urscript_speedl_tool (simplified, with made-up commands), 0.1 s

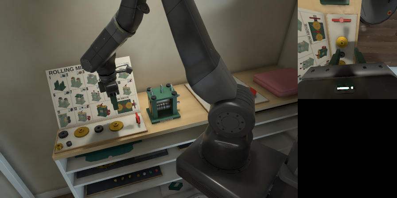R -190 466 682, 1 100 0, 35 0 -94, 43. Camera 629, -5 55 83, 100 9 0

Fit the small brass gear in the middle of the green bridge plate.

speedl(in_tool([-0.254, -0.028, 0.090, -0.04, 0.01, -0.73]), a=5)
rq_move(154)
